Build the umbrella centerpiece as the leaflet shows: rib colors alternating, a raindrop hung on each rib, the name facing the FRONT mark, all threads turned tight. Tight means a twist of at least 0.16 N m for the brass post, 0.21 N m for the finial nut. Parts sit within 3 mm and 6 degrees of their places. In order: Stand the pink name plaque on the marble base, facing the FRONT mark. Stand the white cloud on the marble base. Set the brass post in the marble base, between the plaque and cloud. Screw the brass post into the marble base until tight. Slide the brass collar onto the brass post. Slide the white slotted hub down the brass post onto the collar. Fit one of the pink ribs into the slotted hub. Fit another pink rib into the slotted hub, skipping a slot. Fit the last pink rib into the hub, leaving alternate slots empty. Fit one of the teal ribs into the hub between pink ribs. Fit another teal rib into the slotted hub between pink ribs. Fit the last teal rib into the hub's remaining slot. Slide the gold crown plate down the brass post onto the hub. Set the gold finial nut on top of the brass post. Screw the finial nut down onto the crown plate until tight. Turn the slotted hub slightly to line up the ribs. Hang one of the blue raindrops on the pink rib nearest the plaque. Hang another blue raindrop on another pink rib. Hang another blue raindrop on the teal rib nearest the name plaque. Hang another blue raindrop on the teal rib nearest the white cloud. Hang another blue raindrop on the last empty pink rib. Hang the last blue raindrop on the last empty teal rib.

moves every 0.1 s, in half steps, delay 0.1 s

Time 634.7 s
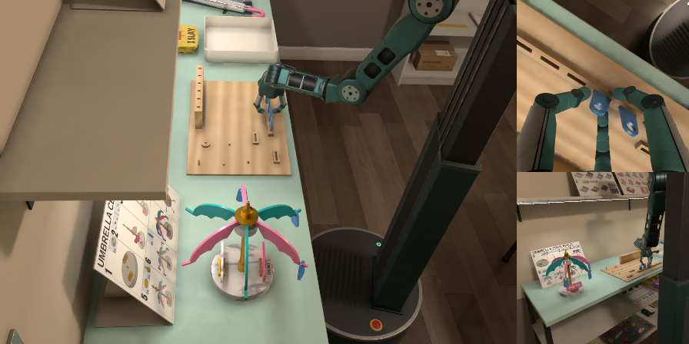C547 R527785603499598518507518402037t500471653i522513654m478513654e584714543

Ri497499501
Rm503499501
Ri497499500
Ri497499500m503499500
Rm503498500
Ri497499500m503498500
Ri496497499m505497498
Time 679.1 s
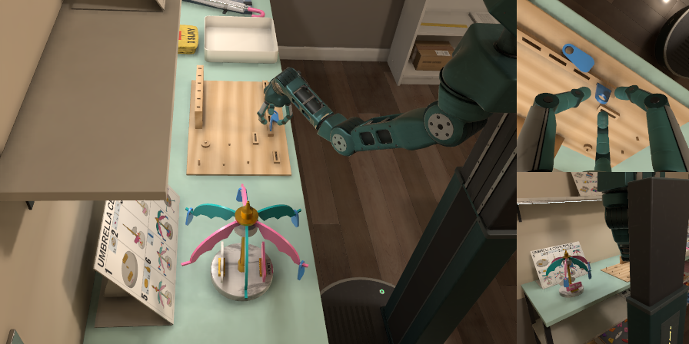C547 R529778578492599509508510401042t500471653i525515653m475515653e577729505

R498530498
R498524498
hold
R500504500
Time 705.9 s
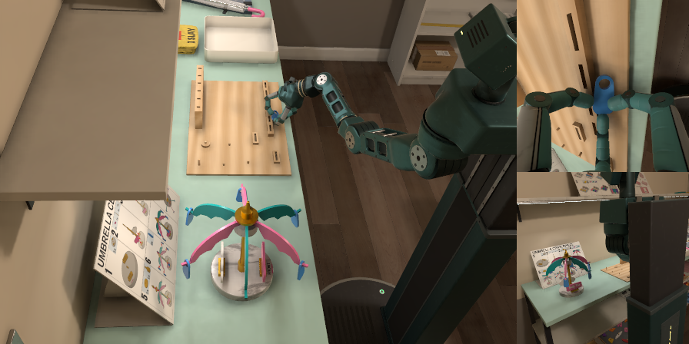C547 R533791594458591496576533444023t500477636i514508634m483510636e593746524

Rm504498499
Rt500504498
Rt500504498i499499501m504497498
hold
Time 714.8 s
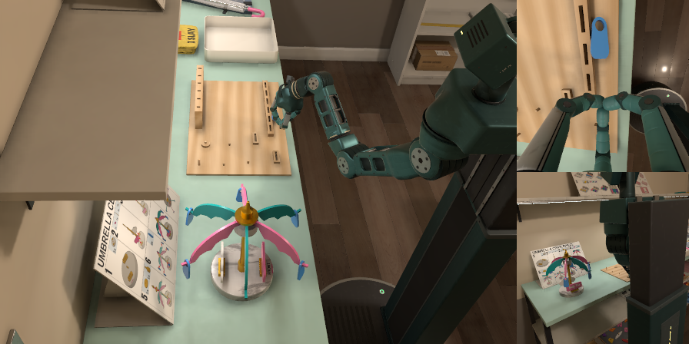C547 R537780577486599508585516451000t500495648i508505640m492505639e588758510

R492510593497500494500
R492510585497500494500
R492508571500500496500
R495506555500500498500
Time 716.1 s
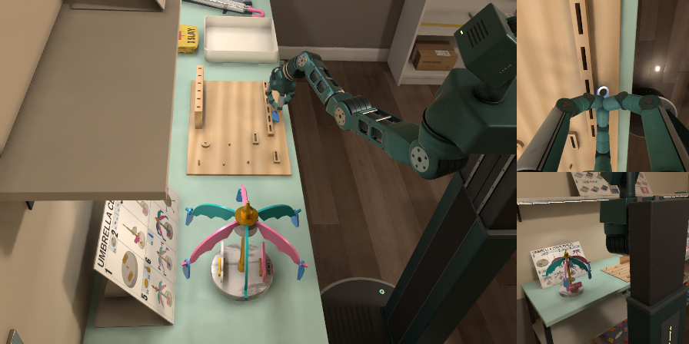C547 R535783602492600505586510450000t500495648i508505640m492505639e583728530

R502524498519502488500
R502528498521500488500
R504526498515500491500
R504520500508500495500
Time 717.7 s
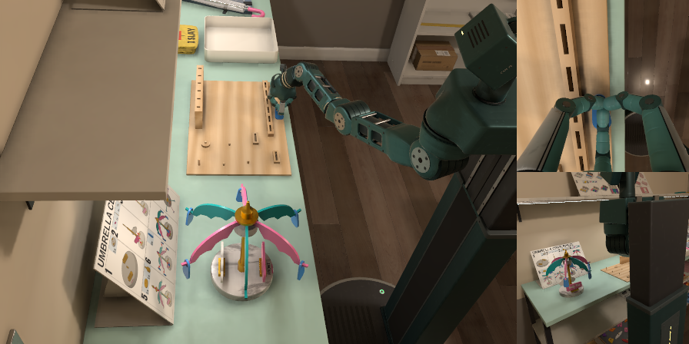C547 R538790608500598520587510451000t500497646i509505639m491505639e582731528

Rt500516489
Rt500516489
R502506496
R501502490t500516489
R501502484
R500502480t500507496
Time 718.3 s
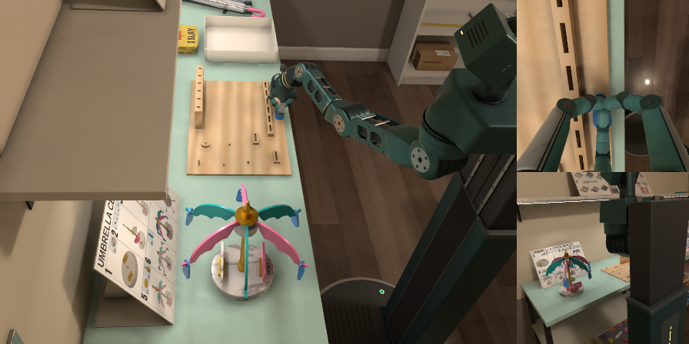C547 R538790607500598520587510451000t500498646i509505640m491505639e582733528

R500500476t500502500
R500502476t500500501
R500502478
R498500480t500501499
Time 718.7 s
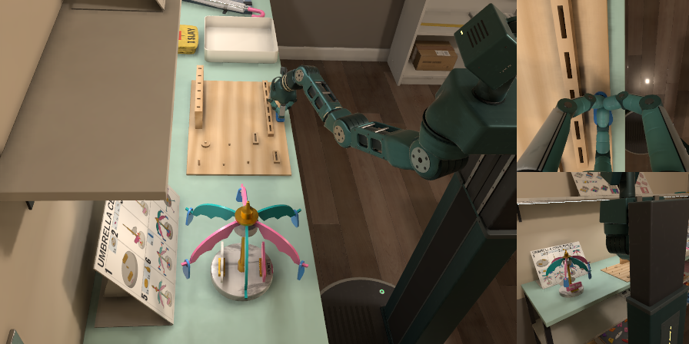C547 R538790602500598520587510451000t500496648i508505640m491505639e583740524

R499498484
hold
hold
Rt500502499
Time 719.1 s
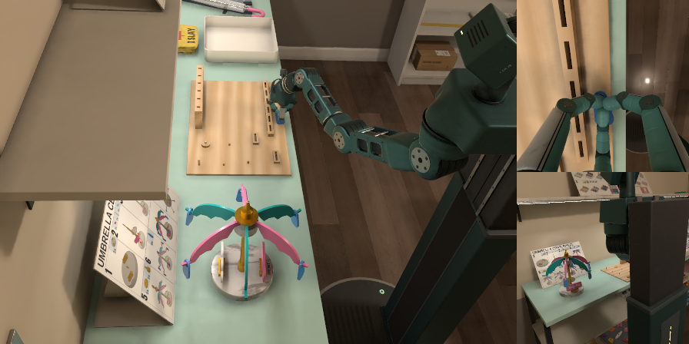C547 R538790600500598520587510451000t500495648i508505640m492505639e584743522

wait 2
R502502500500502500500
R502504500500506500500
R502504498500516500500
R501502494500524500500
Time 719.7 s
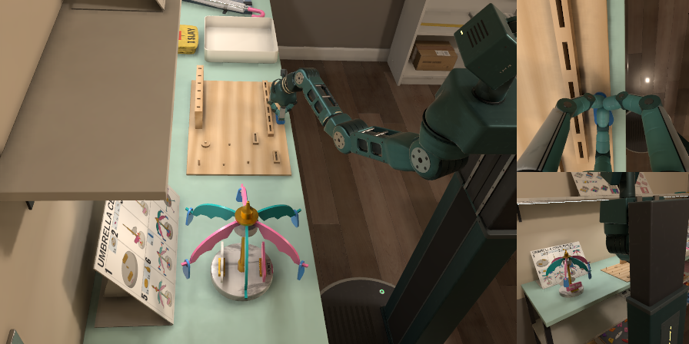C547 R538791600500598519586510450000t500495648i508505640m492505639e584744522

R501502494500526500500
R501502494500520500500
Rt500504497
R500502498500504500500t500505496
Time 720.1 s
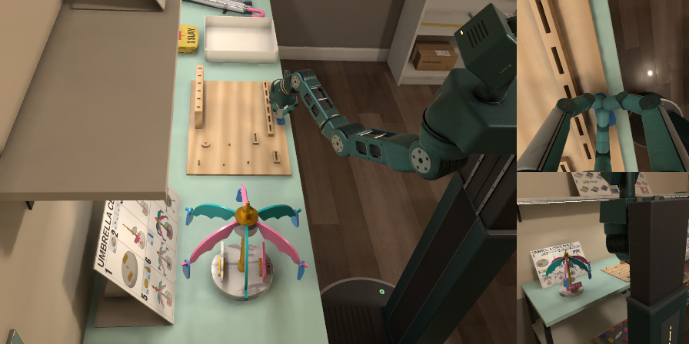C547 R539791599503598519577510437000t500495648i508505640m492505639e582745520

hold
R500500500t500504498
Rt500503499
R499500494t500502500
R499500488
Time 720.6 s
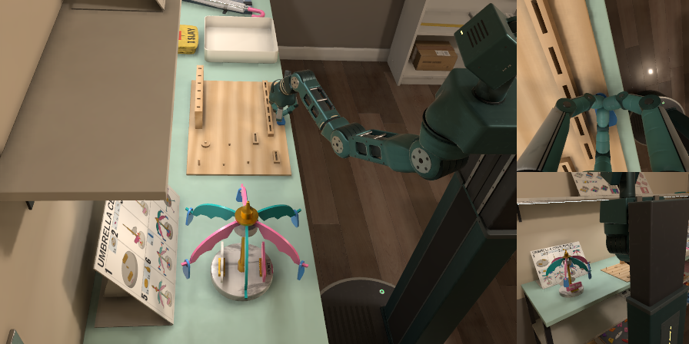C547 R539791599503598519576510435000t500496648i508505640m492505639e582746519

R498502482
R500502482
R500502482t500504496
R499502484
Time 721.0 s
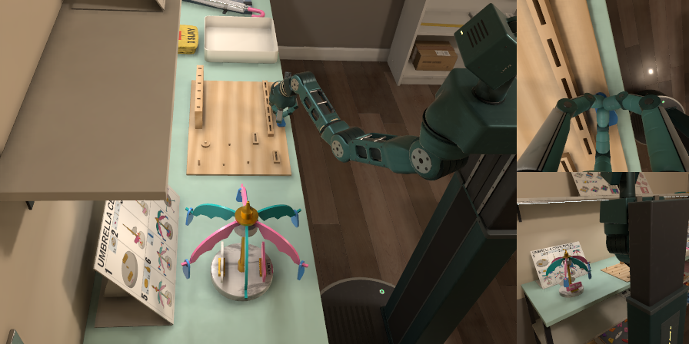C547 R539791596503598519576510435000t500495648i508505640m492505639e582748517

R499502490
Rt500503499
hold
Rt500502500
R498500500
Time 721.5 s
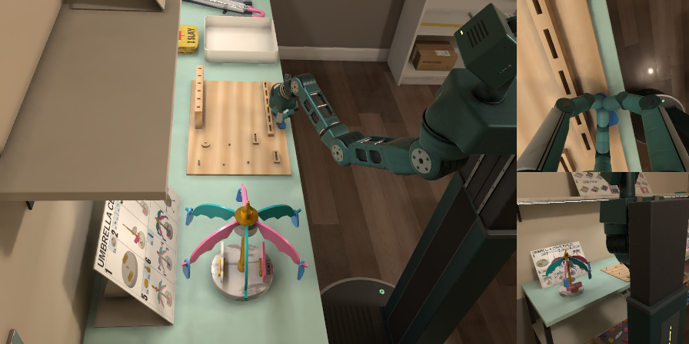C547 R539791594503598519576510435000t500495648i508505640m492505639e583750516

R492502499
R486502497
R483502492t500504497
R485502485t500505496
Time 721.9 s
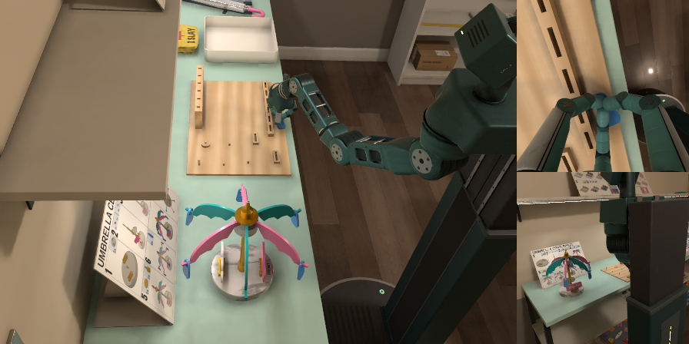C547 R537791593503598519576510435000t500495648i508505640m492505639e582750516

R492502479
R497500472t500504498
R501500468t500503499
R501500466t500502500
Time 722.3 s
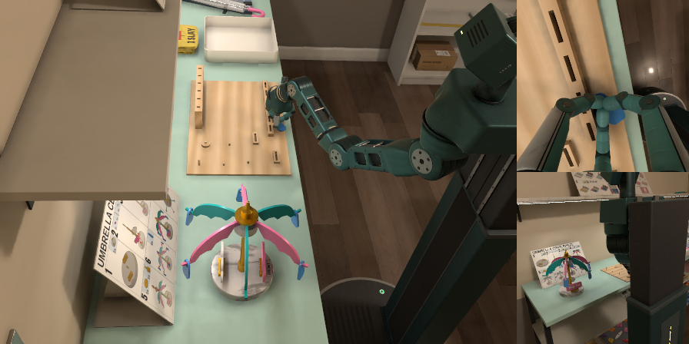C547 R536791589503598519576510435000t500496648i508505640m492505639e581752513

R501502466
R501502466
R501502466
R501502466
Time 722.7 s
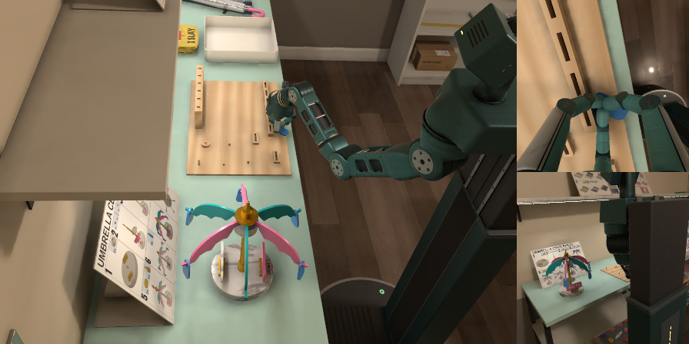C547 R536791582503598520576511435000t500495648i508505640m492505639e582757508

R501502466t500503498
R501502466
R501502466
R501502466t500502499
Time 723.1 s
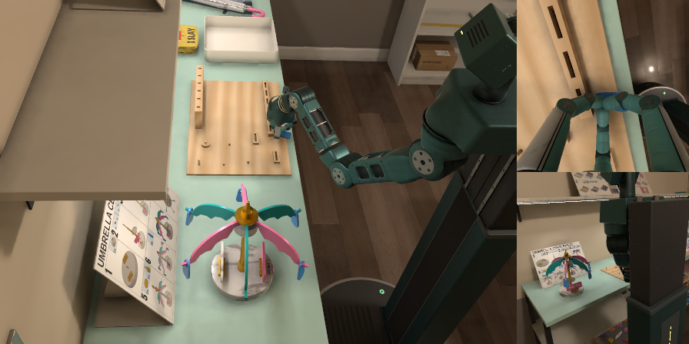C547 R536791575503598520576511435000t500496648i508505640m492505639e583761504

R501502468t500503498
R501502468t500504497
R501502466t500503498
R499502466
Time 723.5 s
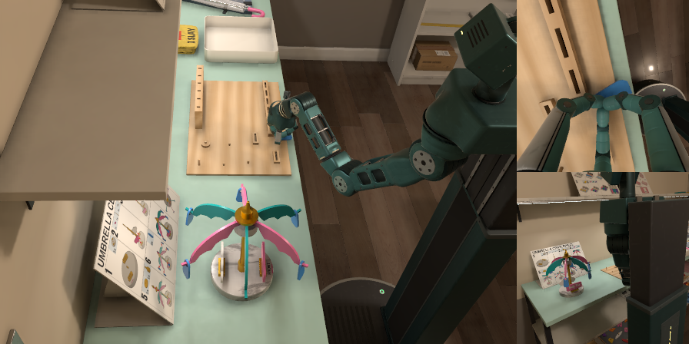C547 R537791568503598519576511435000t500495648i508505640m492505639e584765499

R495500470500500498500
R494502474t500505496
R490502475t500506495
R488500477t500504498
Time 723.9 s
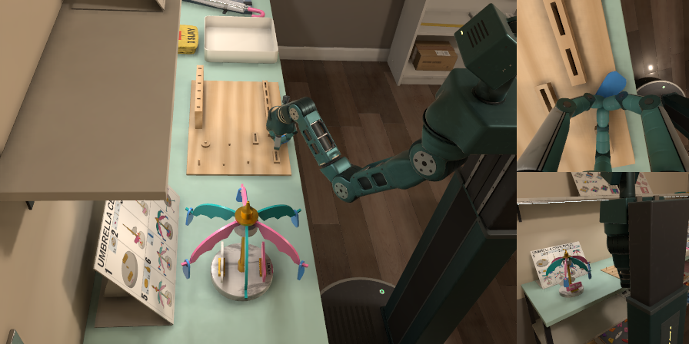C547 R536791562504598520576510435000t500496647i508505640m492505639e585767495

R490494481t500503499
R493488485t500502500
R495466488
R495448488
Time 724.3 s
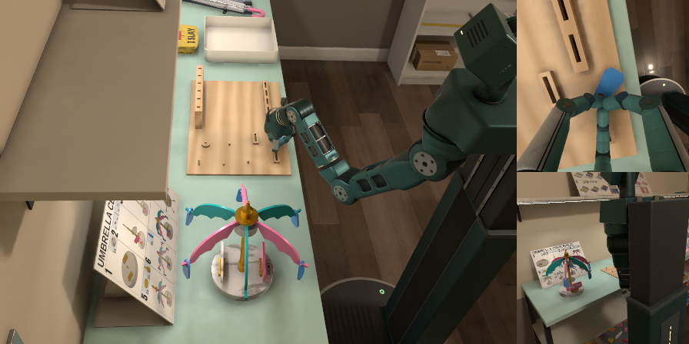C547 R534789558504598519576510435000t500495648i508505640m492505639e584767494

R497446490
R499458490
R499478494
hold
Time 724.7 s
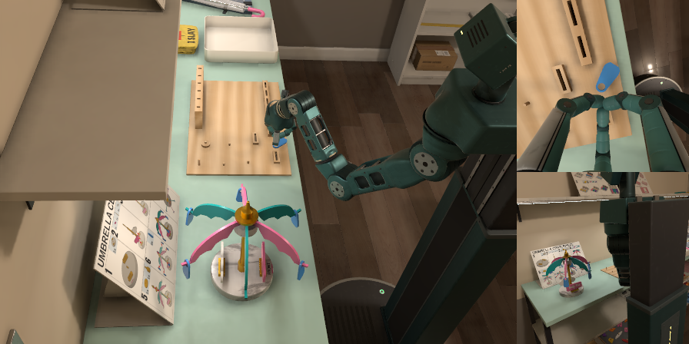C547 R534779556504598519576510435000t500495648i508505640m492505639e581765495

hold
hold
R500496500
R500484500e500486500
R500470500e500470500
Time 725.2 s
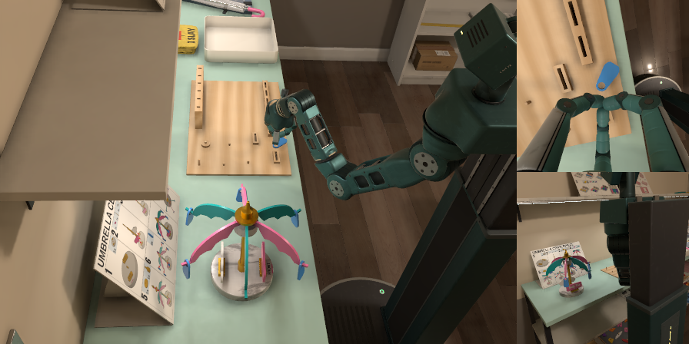C547 R533779556504598519576510435000t500495648i508505640m492505639e580765496

R500456500e500456500
R500446500e498452502
R500446500e498452504
R500454500e500456502
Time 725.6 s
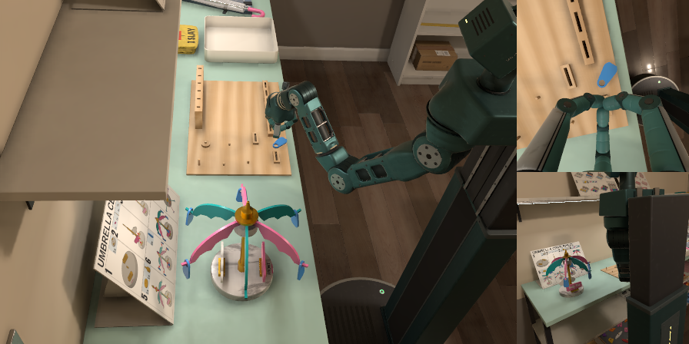C547 R533770556504598519576510435000t500495648i508505640m492505639e580757496

R500456500e500458500
R500458500e500458500
R500460500e502460498
R500460500e502458498
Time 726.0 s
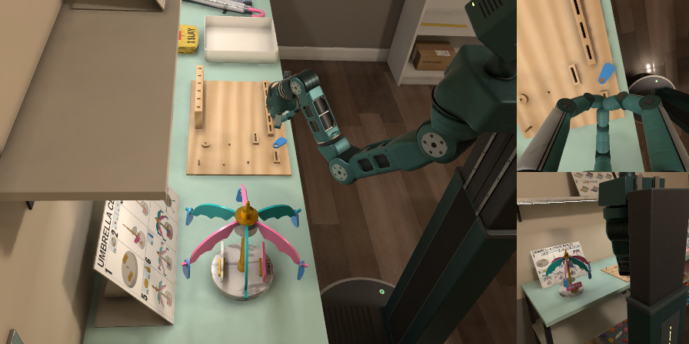C547 R533761556504598519576510435000t500495648i508505640m492505639e580748497

R500458500e502456500
R500462500e504458498
R500474500e506468495
hold
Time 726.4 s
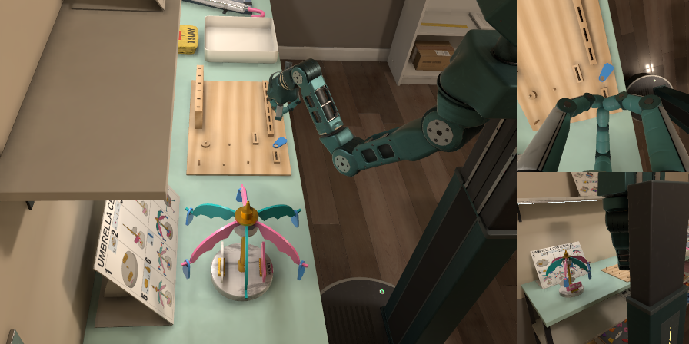C547 R533753557504598519576510435000t500495648i508505640m492505639e580739496

hold
hold
hold
hold
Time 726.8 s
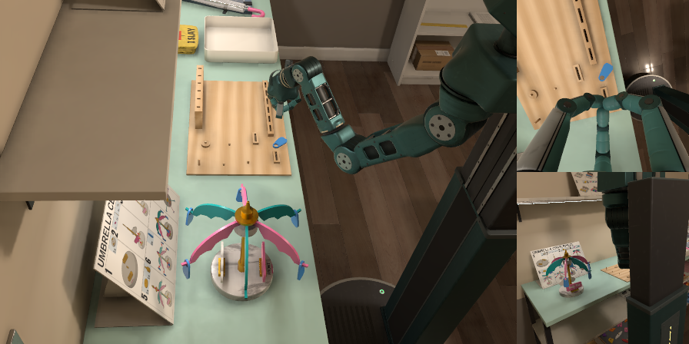C547 R533752556504598519576510435000t500495648i508505640m492505639e581737496

R500500500503492494500t500497491i498499497m502499498
R500504500509482485500t500493489i503502497m497502498
R500508500515468470500t500488490i508505497m492504498
R500512500522454458500t500486495i513507499m487507499
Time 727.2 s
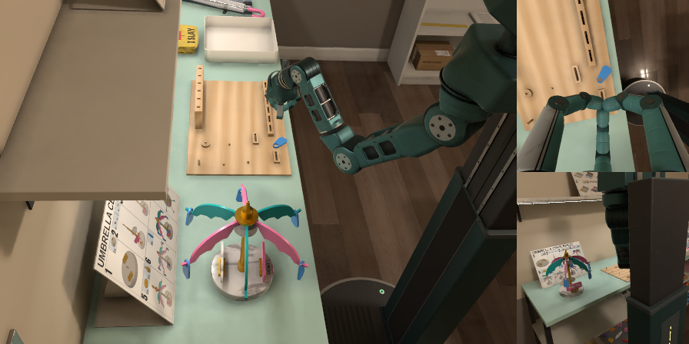C547 R534752557509597524581507442003t500491640i508505637m491505637e580737495

R498516500525442447500t500483498i515508500m485508500
R500520500527436443500
R502520500529434443500
R504520502529432443500
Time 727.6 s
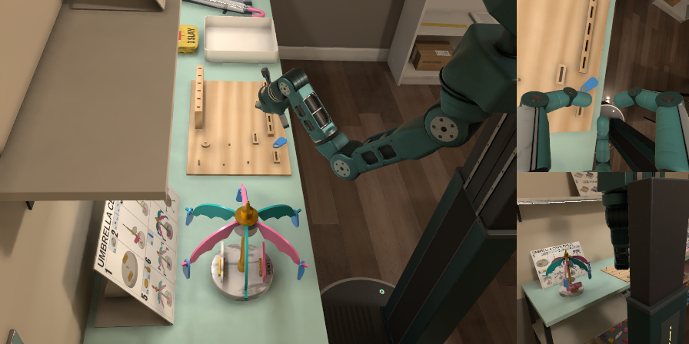C547 R534755558528583548596481478037t500473637i523513637m477513637e578738491

R502518502527432441500
R502520502525432441500
R504520504525432441500
R506520503523432442500
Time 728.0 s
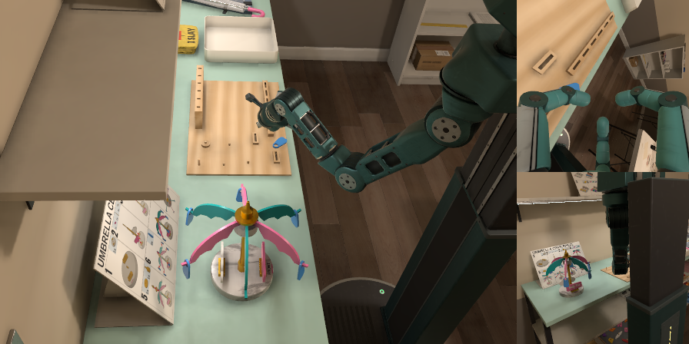C547 R535759559527559576581444515040t500472637i525514637m475514637e581743484

R506520503521432440500
R507520505521432440500
R507520505518432438500
R509520507518432438500
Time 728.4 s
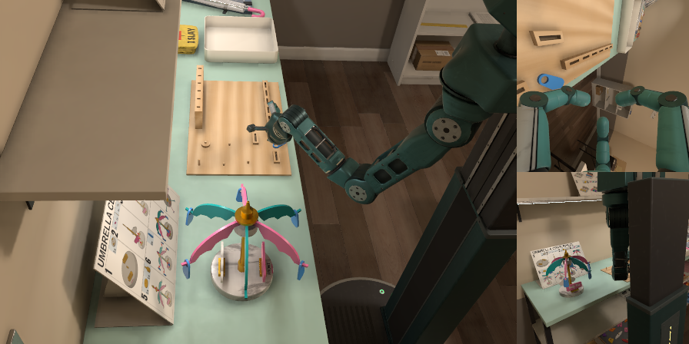C547 R535762560507539592538414534040t500472637i525514637m475514637e588747478

R509520507514432438500
R509520507512432437500
R507520507510434437500
R507520509510434437500
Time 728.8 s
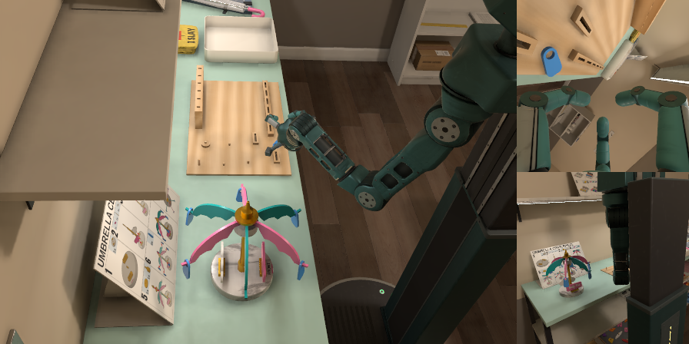C547 R536766562477533592481406529040t500472637i525514637m475514637e595750475

R507520509506434435500
R505518510504434433500
R503518510502434434500
R505518512498434434500
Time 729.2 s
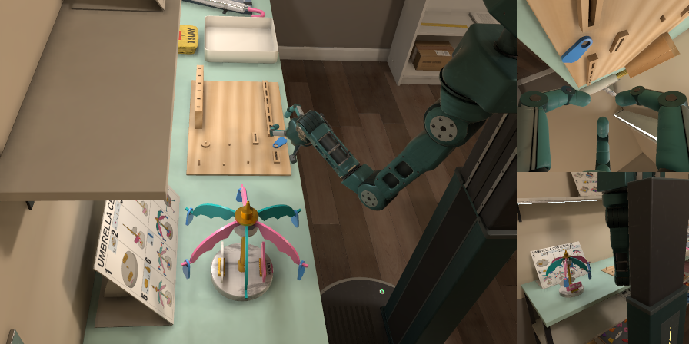C547 R537770563455545577433426504040t500472637i525514637m475514637e597751476

R505518510494434434500
R503516510492436432500
R501518510488436433500
R501516510484438433500
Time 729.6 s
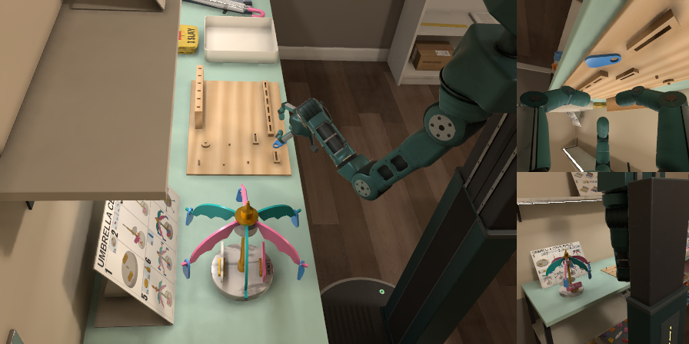C547 R538775565452571552412463469040t500472637i525514637m475514637e594748482

R501514510478440434500
R499514510474442434500
R497512510468448437500
R497510508465458445500
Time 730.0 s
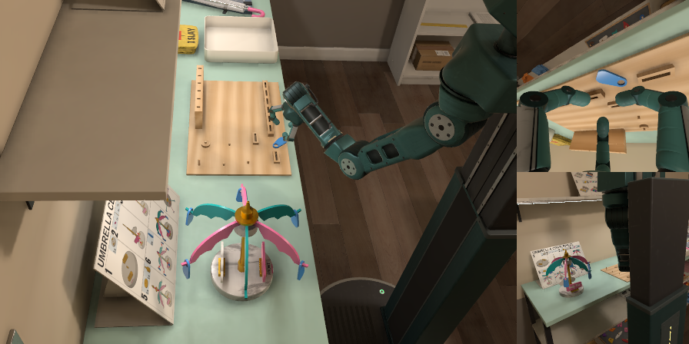C547 R539779566475594522423494437040t500472637i525514637m475514637e584740493

R498504504470474459500
R500502500480486474500
R500500498489494487500
hold
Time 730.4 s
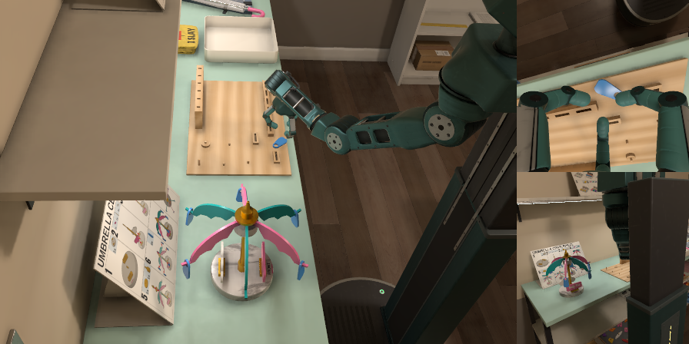C547 R539780567499600501434500425040t500472637i525514637m475514637e573727504

hold
hold
R500514500500496500500t500499500i501501500m499501500
R498528500502490502500
